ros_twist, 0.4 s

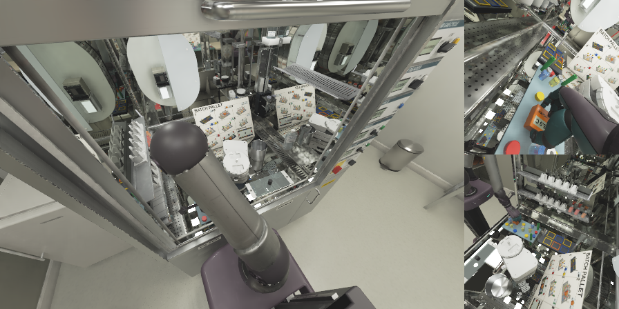R 410 91 38, 0 0 -100, 100 -7 0, 30, tips 15 15 124, 15 78 126, 6 44 74, -10 40 66, -21 39 59. Base. Camera 15 121 784, 63 -29 -72, -42 -91 0

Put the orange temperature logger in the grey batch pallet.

twist: {linear: {x: 0.072, y: -0.012, z: 0.161}, angular: {x: 0.01, y: -0.01, z: 0.01}}
gripper: {position: 0.015}
thumb: {thumb_x: 0.000, thumb_y: 0.012, thumb_z: -0.002}
index: {index_x: 0.001, index_y: -0.010, index_z: -0.002}
middle: {middle_x: 0.000, middle_y: 0.000, middle_z: -0.007}
ring: {ring_x: 0.000, ring_y: 0.000, ring_z: -0.006}
little: {little_x: 0.001, little_y: 0.000, little_z: -0.007}
cmd_vel: {linear: {x: 0.000, y: 0.000}, angular: {z: 0.000}}
